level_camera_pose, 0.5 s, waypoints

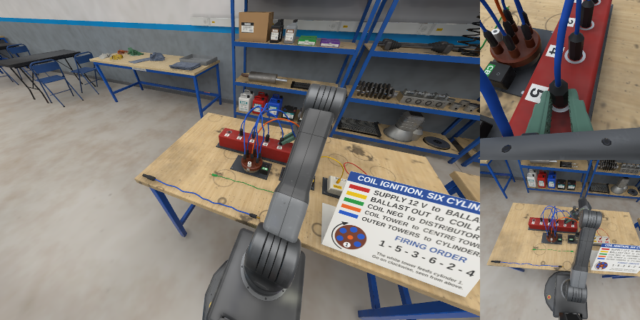R 242 547 714, -78 62 2, 2 -1 100, 19. Base. Head 22 44. Camera 659, 0 70 72, 100 0 0
R561637428422562502502499600019 B500500500 E500500

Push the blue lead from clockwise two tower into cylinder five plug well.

R561637429422562502502499600034
